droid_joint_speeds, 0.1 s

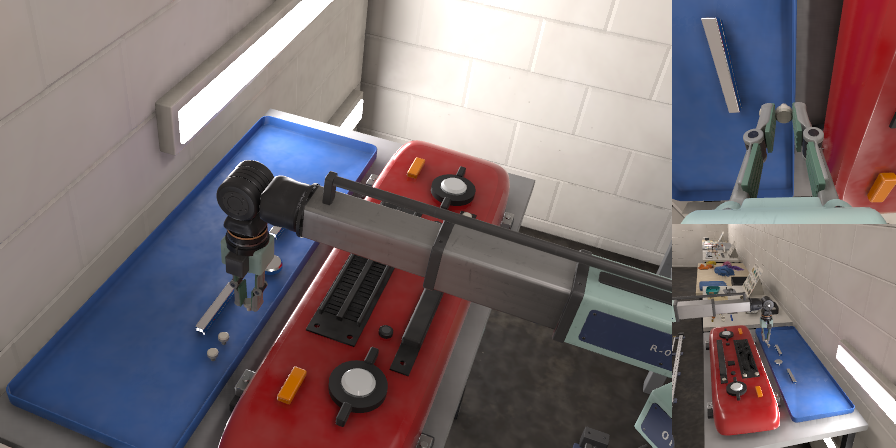R joints 48 92 168 175 0 -93 -89, 589 -592 75, 0 1 -100, -66 75 1, 17. Torso joints 651. Base. Camera 917 268 1006, -38 -67 -64, -89 45 6

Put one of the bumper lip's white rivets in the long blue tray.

[0.00, -0.15, 0.017, 0.016, 0.01, 0.17, 0.04, 1.00, 0.000, 0.000, 0.000, 0.00]
